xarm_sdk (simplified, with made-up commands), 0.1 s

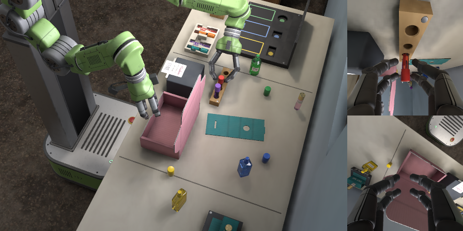R 439 -249 1025, 24 0 -97, -51 85 -13, 20, tips 18 -18 147, 18 18 147, -18 18 147, -18 -18 147. L 580 69 870, 5 -76 -65, 100 7 0, 27, tips 18 21 147, 18 -22 147, -18 -22 147, -18 22 147. Base. Camera 763 -905 2094, -20 51 -83, 93 36 0
right.set_servo_cartesian([439.1, -249.2, 1024.9, -172.5, 11.9, -147.4])
right.set_gripper_position(135)
right.move_thumb(18.4, -18.1, 146.7)
right.move_index(18.4, 18.0, 146.8)
right.move_middle(-18.4, 17.9, 146.8)
right.move_ring(-18.4, -17.5, 146.8)
left.set_servo_cartesian([579.7, 69.1, 869.6, -179.9, 49.2, 94.2])
left.set_gripper_position(185)
left.move_thumb(18.4, 21.3, 146.6)
left.move_index(18.4, -22.1, 146.9)
left.move_middle(-18.4, -21.6, 146.9)
left.move_ring(-18.4, 21.8, 146.6)
base.move(0.0, 0.0, 0.0)

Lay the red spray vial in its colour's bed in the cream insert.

right.move_index(18.4, 17.7, 147.1)
right.move_middle(-18.4, 17.7, 147.1)
right.move_ring(-18.4, -18.2, 147.1)
left.set_servo_cartesian([579.9, 68.6, 869.8, -179.9, 49.2, 94.2])
left.set_gripper_position(113)
left.move_thumb(18.4, 16.3, 146.6)
left.move_index(18.4, -16.1, 146.9)
left.move_middle(-18.4, -15.6, 146.9)
left.move_ring(-18.4, 16.8, 146.6)
base.move(-0.1, -0.1, 0.0)
